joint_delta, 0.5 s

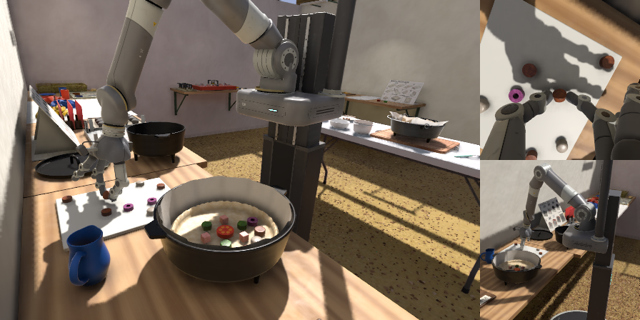R joints 9 50 -14 110 49 19 1, 576 -188 45, 20 -2 -98, 24 -97 7, 23, tips 0 -25 176, 30 121 160, 0 21 178, -30 118 163. Torso joints 836. Base. Camera 810 601 439, -66 -66 -35, -72 70 5

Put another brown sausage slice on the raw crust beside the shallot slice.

R769495772550590324319497t500501500i500500500m500498500r500501499 B500500500
